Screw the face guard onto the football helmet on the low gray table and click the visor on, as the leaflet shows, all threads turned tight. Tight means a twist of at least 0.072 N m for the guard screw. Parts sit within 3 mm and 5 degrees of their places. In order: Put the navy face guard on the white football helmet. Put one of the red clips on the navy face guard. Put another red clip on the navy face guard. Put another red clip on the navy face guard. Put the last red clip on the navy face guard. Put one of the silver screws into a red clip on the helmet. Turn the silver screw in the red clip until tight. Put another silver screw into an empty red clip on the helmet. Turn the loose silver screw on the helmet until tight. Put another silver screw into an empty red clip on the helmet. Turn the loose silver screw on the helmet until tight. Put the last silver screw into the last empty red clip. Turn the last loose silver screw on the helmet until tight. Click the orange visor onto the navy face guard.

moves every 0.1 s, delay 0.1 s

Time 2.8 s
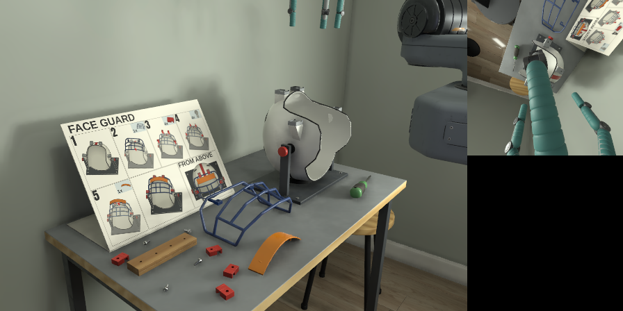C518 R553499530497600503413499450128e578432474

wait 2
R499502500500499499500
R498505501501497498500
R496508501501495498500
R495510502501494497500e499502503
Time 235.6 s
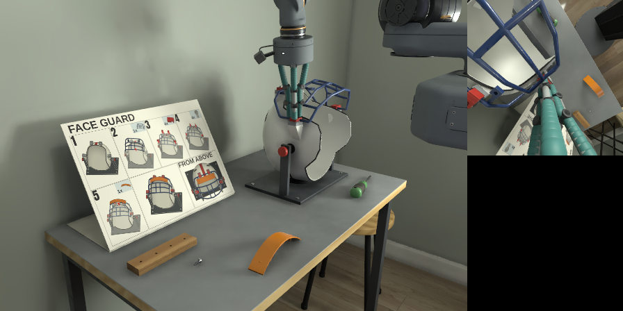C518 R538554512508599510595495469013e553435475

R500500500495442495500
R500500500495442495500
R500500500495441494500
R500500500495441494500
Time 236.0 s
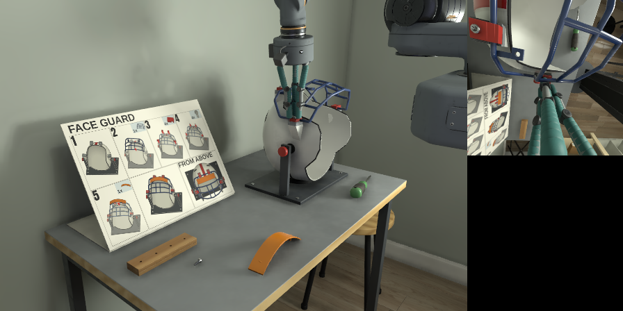C518 R538554512508599509589488544013e554435476

R500500500495442495500
R500500500495442495500
R500500500495442495500
R500500500495441495500
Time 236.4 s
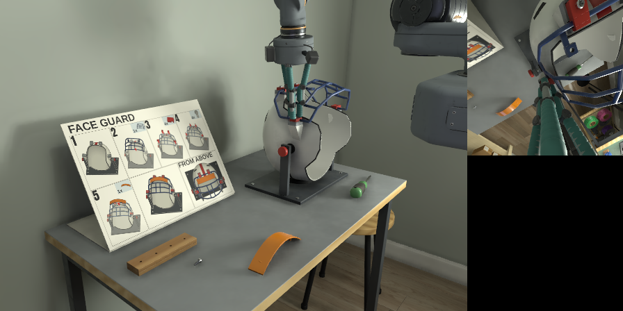C518 R538554512508599509510490599013e556435477

R500500500495441495500
R500500500496441494500
R500500500496441494500
R500501500495442495500
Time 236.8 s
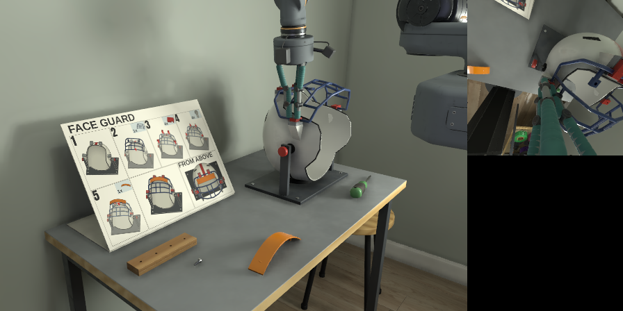C518 R538554512508599510429499570013e558436478

R500501500495442495500
R500500500496446495500
R500500500496452495500
R500500500498471497500
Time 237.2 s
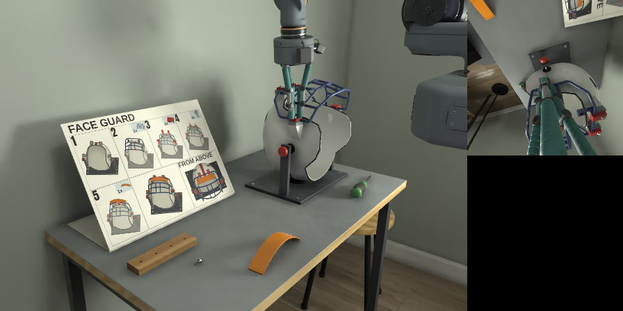C518 R538554512508599510400508506013e559436478

R500501501499490499500
hold
hold
hold
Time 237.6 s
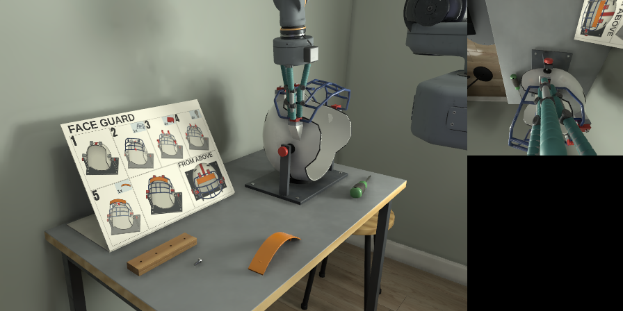C518 R538554512508599509401509489013e559437479

hold
R500501500500500500487
hold
hold
hold
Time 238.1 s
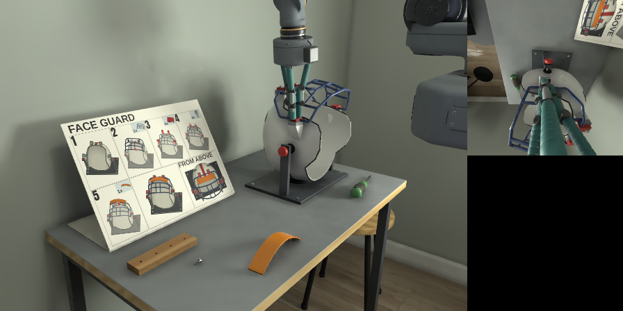C518 R538554512508599509401510489009e559437479

hold
hold
R500500500501502501500
R499500500502514502500
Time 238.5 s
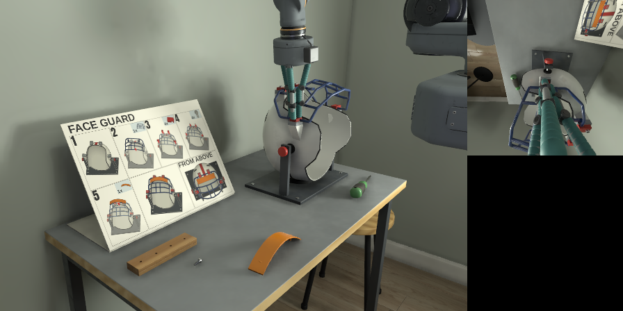C518 R538554512508599509401509490008e559436479

R499500500502528502500
R499500500503541503500
R499500500504549505500
R499500500505552505500
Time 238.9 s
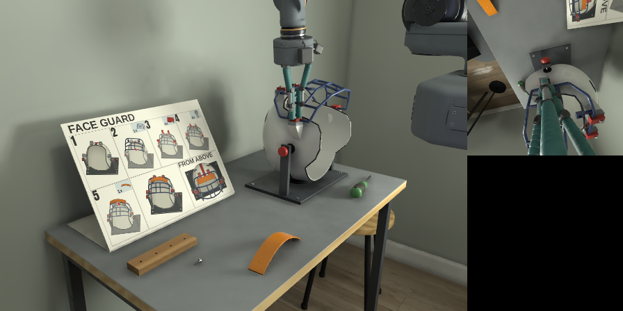C518 R538554512508599509407504536008e558436478

R499500501504553505500
R499500500504553505500
R499500500504553505500
R499500500505553505500
